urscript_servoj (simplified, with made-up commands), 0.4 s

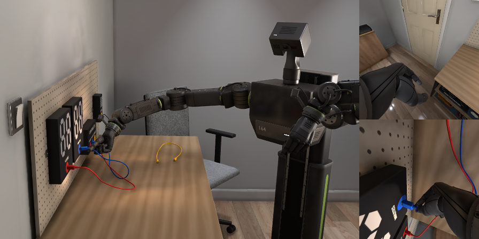R joints 69 67 -76 70 105 -31 154, 671 -464 149, 96 26 0, 0 0 -100, 0, tips 7 39 104, 14 42 105, 5 37 54, -8 34 49, -18 34 44. L joints -2 113 17 133 99 -54 91, 418 234 281, 1 -55 -84, -87 -41 26, 13, tips 12 -21 104, 13 -57 105, 6 -36 62, -8 -34 55, -18 -32 50. Torso joints 678. Base. Camera 1430 887 654, -65 -72 -24, -75 67 3
right: servoj([1.2000, 1.1690, -1.3263, 1.2185, 1.8264, -0.5490, 2.6962])
right: rq_move(255)
right: set_thumb([0.007, 0.039, 0.104])
right: set_index([0.014, 0.042, 0.105])
right: set_middle([0.005, 0.037, 0.054])
right: set_ring([-0.008, 0.034, 0.049])
right: set_little([-0.018, 0.034, 0.044])
left: servoj([-0.0390, 1.9725, 0.2955, 2.3233, 1.7197, -0.9416, 1.5919])
left: rq_move(215)
left: set_thumb([0.012, -0.021, 0.104])
left: set_index([0.013, -0.057, 0.105])
left: set_middle([0.006, -0.036, 0.062])
left: set_ring([-0.008, -0.034, 0.055])
left: set_little([-0.018, -0.032, 0.050])
set_torso([0.678])
set_base([0.000, 0.000, 0.0000])

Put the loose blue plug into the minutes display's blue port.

right: servoj([1.1931, 1.1179, -1.2942, 1.1111, 1.8826, -0.5763, 2.6105])
right: rq_move(254)
right: set_thumb([0.016, 0.067, 0.089])
right: set_index([0.020, 0.013, 0.087])
right: set_middle([0.005, 0.038, 0.052])
right: set_ring([-0.009, 0.036, 0.047])
right: set_little([-0.018, 0.035, 0.043])
left: servoj([-0.0573, 1.9865, 0.3052, 2.3175, 1.7218, -0.9306, 1.5950])
left: set_thumb([0.012, -0.022, 0.105])
left: set_index([0.012, -0.057, 0.105])
left: set_ring([-0.008, -0.035, 0.055])
left: set_little([-0.018, -0.032, 0.049])
set_base([0.000, 0.000, 0.0002])
